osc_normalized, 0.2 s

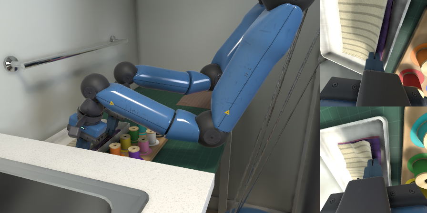R 590 133 35, 34 -2 -94, -94 4 -34, 2. L 599 299 35, 34 -2 -94, -94 5 -34, 2. Base. Camera 148 891 437, 30 -89 -35, -95 -31 -3

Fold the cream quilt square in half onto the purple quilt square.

[0.004, -0.002, -0.003, 0.000, 0.000, 0.000, 0.73, 0.000, 0.000, 0.000, 0.000, 0.000, 0.000, 0.72, 0.000, 0.000, 0.000]
